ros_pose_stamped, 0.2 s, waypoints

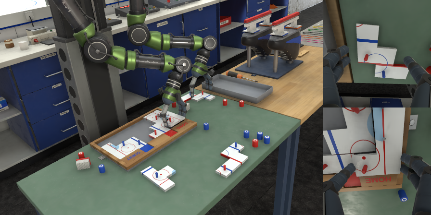R 337 95 42, -1 1 -100, 0 100 1, 83, tips 0 -50 145, 12 51 147, -12 50 146. L 254 383 45, 1 1 -100, -7 -100 -1, 104, tips 0 61 146, 12 -60 147, -12 -60 147. Base. Camera 1170 -701 693, -67 59 -46, 70 71 -10
right_pose: {position: {x: 0.3368, y: 0.0955, z: 0.0417}, orientation: {x: 0.002, y: -1.000, z: -0.005, w: 0.005}}
right_gripper: {position: 0.0832}
right_thumb: {thumb_x: 0.0000, thumb_y: -0.0499, thumb_z: 0.1451}
right_index: {index_x: 0.0115, index_y: 0.0506, index_z: 0.1466}
right_middle: {middle_x: -0.0115, middle_y: 0.0503, middle_z: 0.1465}
left_pose: {position: {x: 0.2536, y: 0.3828, z: 0.0447}, orientation: {x: -0.999, y: 0.036, z: -0.005, w: 0.004}}
left_gripper: {position: 0.1036}
left_thumb: {thumb_x: 0.0000, thumb_y: 0.0607, thumb_z: 0.1456}
left_index: {index_x: 0.0115, index_y: -0.0601, index_z: 0.1468}
left_middle: {middle_x: -0.0115, middle_y: -0.0598, middle_z: 0.1469}
base: {forward: 0.0000, left: 0.0000, turn_left: 0.000}

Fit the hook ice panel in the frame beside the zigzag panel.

right_pose: {position: {x: 0.3360, y: 0.0941, z: 0.0401}, orientation: {x: 0.004, y: -1.000, z: -0.011, w: -0.013}}
right_gripper: {position: 0.0683}
right_thumb: {thumb_x: 0.0000, thumb_y: -0.0256, thumb_z: 0.1433}
right_index: {index_x: 0.0115, index_y: 0.0307, index_z: 0.1457}
right_middle: {middle_x: -0.0115, middle_y: 0.0294, middle_z: 0.1454}
left_pose: {position: {x: 0.2544, y: 0.3831, z: 0.0337}, orientation: {x: -0.999, y: 0.038, z: -0.003, w: -0.001}}
left_gripper: {position: 0.1037}
left_thumb: {thumb_x: 0.0000, thumb_y: 0.0602, thumb_z: 0.1454}
left_index: {index_x: 0.0115, index_y: -0.0605, index_z: 0.1467}
left_middle: {middle_x: -0.0115, middle_y: -0.0602, middle_z: 0.1469}
